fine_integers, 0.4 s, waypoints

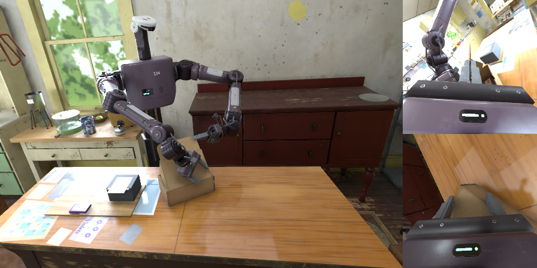R 640 47 109, -2 61 -79, 48 -69 -54, 68. L 498 79 223, 2 -100 0, -67 -1 -75, 2. Base. Camera 1502 -284 743, -84 33 -42, 40 92 -7
63967,4651,10901,-24187,-6220,-1831,6835,49804,7928,22309,7085,-17992,18081,173,0,0,0

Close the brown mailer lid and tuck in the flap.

63815,4660,10735,-24167,-6189,-1858,6830,48716,7864,20231,3799,-20398,20457,0,6,-4,-1
